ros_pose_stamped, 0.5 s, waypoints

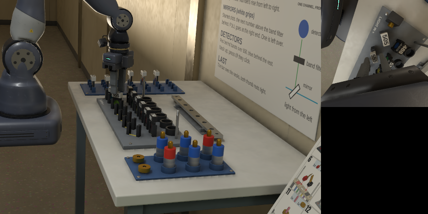R 354 9 81, 1 -1 -100, 71 71 0, 31. Base. Camera 37 -1519 505, 28 91 -29, 96 -27 6
pose: {position: {x: 0.3543, y: 0.0087, z: 0.0810}, orientation: {x: 0.382, y: 0.924, z: -0.001, w: 0.004}}
gripper: {position: 0.0309}
base: {forward: 0.0000, left: 0.0000, turn_left: 0.000}

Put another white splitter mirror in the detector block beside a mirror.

pose: {position: {x: 0.3409, y: 0.0860, z: 0.1211}, orientation: {x: 0.495, y: 0.869, z: 0.001, w: 0.005}}
